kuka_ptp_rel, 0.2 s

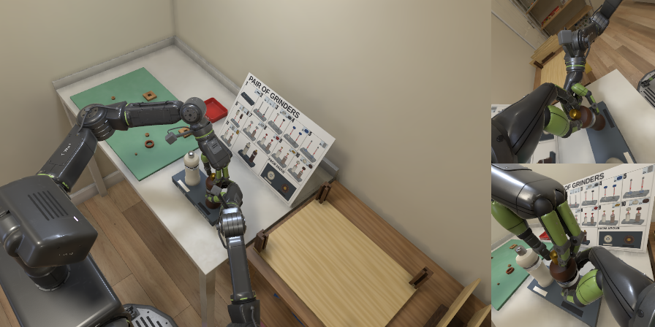R joints 53 20 -53 100 -130 54 -108, 519 93 109, -12 78 -61, 99 15 0, 41, tips 16 17 124, 24 73 126, 6 73 125, -10 43 56, -22 42 51. L joints 96 36 -81 81 116 -75 -39, 518 101 181, -1 2 -100, -11 99 2, 20, tips 15 -28 125, 24 -63 126, 6 -64 125, -10 -43 56, -22 -42 51. Torso joints 321. Base. Camera 82 -447 1113, 46 44 -78, 75 -65 7

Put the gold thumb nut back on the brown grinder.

R: GRIP(26.0)
L: PTP_REL {A1 5.22, A2 4.13, A3 -6.88, A4 10.65, A5 -10.36, A6 10.12, A7 27.24}
L: GRIP(30.3)
L: SET_thumb({thumb_x 0.1, thumb_y 1.6, thumb_z 0.0})
L: SET_index({index_x 0.0, index_y -3.1, index_z 0.0})
L: SET_middle({middle_x 0.0, middle_y -0.6, middle_z -0.1})
L: SET_ring({ring_x 0.1, ring_y 1.5, ring_z 4.1})
L: SET_little({little_x 0.3, little_y 1.2, little_z 3.4})
